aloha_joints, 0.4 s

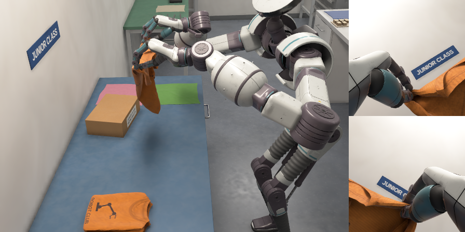R joints 93 24 -47 132 1 -102 51, 694 -17 1334, 77 0 -64, 64 0 77, 0, tips 23 50 154, 31 67 156, 6 62 155. L joints 112 74 -68 126 37 -38 60, 738 238 1330, 72 -26 -64, -61 22 -76, 0, tips 23 -52 153, 31 -70 154, 6 -61 154. Torso joints 454. Base. Camera 759 1588 1892, -9 -86 -51, -99 13 -4
[1.956, 1.283, -1.183, 2.198, 0.644, -0.669, 1.041, 0.00, 0.023, -0.052, 0.153, 0.031, -0.070, 0.154, 0.006, -0.061, 0.154, 1.628, 0.414, -0.812, 2.308, 0.016, -1.776, 0.899, 0.00, 0.023, 0.050, 0.154, 0.031, 0.067, 0.156, 0.006, 0.062, 0.155, 0.454, 0.000, 0.000, 0.000]

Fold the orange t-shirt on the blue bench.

[1.956, 1.284, -1.183, 2.198, 0.644, -0.669, 1.040, 0.00, 0.024, -0.077, 0.142, 0.029, -0.055, 0.148, 0.007, -0.053, 0.150, 1.628, 0.414, -0.812, 2.308, 0.016, -1.777, 0.898, 0.00, 0.024, 0.080, 0.142, 0.029, 0.047, 0.147, 0.007, 0.052, 0.150, 0.454, 0.000, 0.000, 0.000]
